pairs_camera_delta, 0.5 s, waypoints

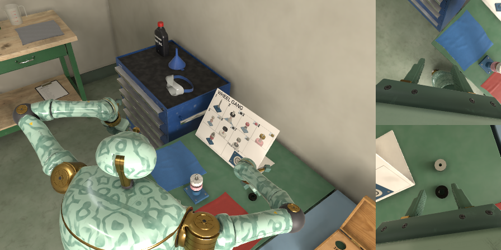R 309 288 1390, 37 52 77, 46 61 -64, 58. L -287 40 1350, 14 49 86, 91 29 -31, 60. Base. Camera 2050, 0 -73 -68

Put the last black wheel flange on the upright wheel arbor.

R: position x=-3 y=+45 z=+35 rotation rx=+0.0 ry=+0.0 rz=+0.0 | L: position x=+0 y=+0 z=+0 | base forward=+0 left=+0 turn_left=+0.0
